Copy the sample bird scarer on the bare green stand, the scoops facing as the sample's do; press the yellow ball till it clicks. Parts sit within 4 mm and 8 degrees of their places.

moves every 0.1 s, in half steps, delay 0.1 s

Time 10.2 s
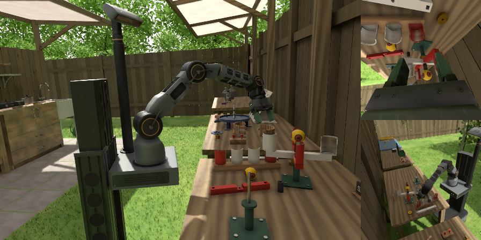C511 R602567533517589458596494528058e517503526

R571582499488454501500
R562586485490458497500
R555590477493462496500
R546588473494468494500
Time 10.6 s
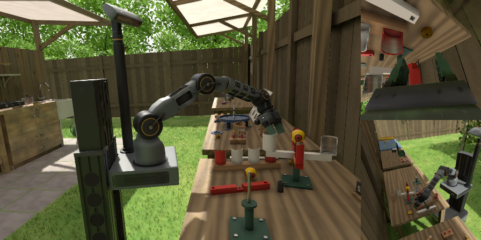C511 R617584533531585457581500558058e526517528

R538580471496474495500
R527560476497480496500
R518538483497488496500
R509518491499494497500
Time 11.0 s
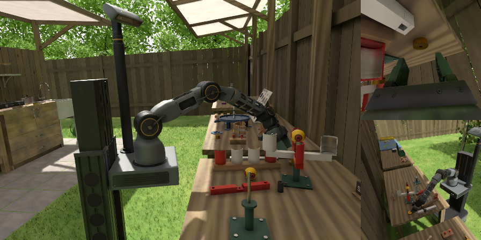C511 R625601528541583461568501573058e531525526

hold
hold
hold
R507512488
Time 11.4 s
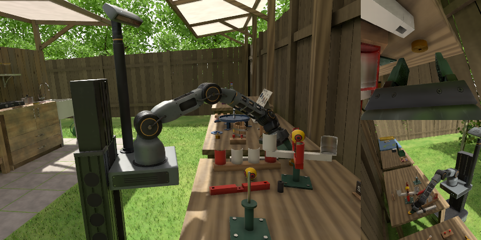C511 R626603527543582462566501575058e532526525

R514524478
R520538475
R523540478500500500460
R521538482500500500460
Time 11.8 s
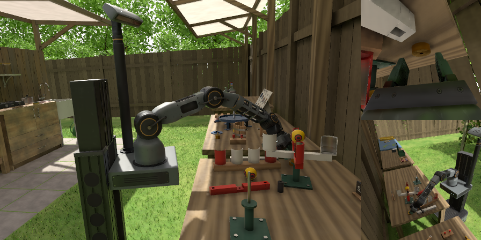C511 R630609523542582462566501575058e534531524

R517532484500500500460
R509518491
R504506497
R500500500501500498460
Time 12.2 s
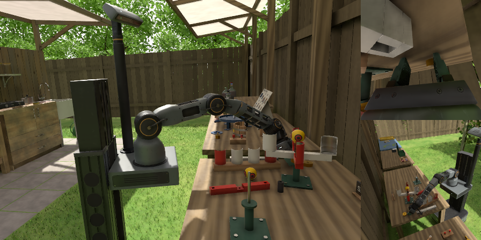C511 R633614520542582462566501575046e536539522

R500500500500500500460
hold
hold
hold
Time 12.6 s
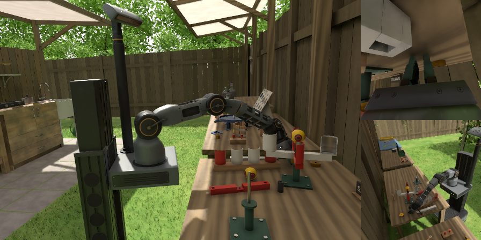C511 R633614520542582462566501575010e536539522

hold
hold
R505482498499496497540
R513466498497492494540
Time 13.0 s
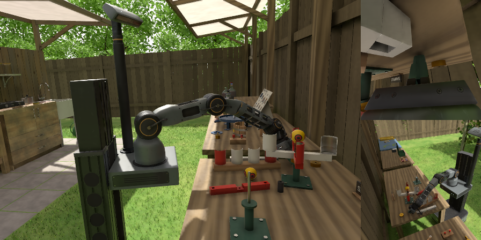C511 R633614520542582462566501575000e536539522

R525460495492482489540
R535470494490472485540
R540482492489468483540
R540490492492468482540
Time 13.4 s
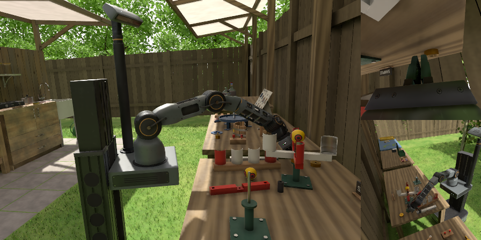C511 R638607519555576465554500584010e536535521

R535498494492472485540
R528502494493478487534
R514502499498486492500
R504502500
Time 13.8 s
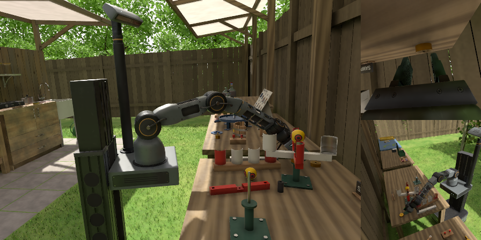C511 R645606518568568472537501593046e536536519

hold
hold
B501500500
B507500500
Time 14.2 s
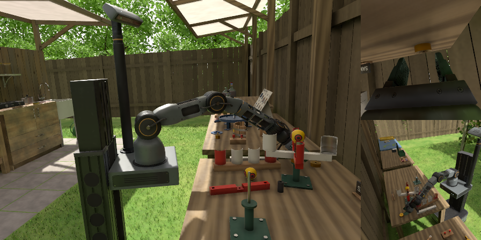C511 R645607518569568474536500593058e536536518

B515500500
B517500500
B510500501
hold
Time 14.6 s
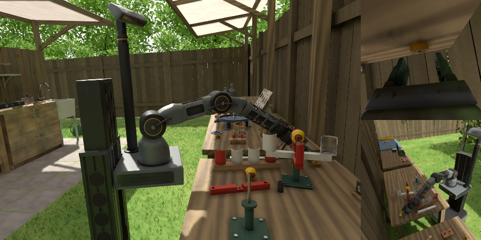C511 R651607518569568473536500593058e541536518

hold
hold
hold
hold
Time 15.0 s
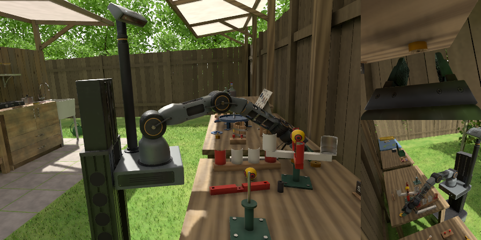C511 R651607518569568474536500593058e542536519

R503508495
R507518490
R514526487
R520526488500500500460
R519524490500500500460
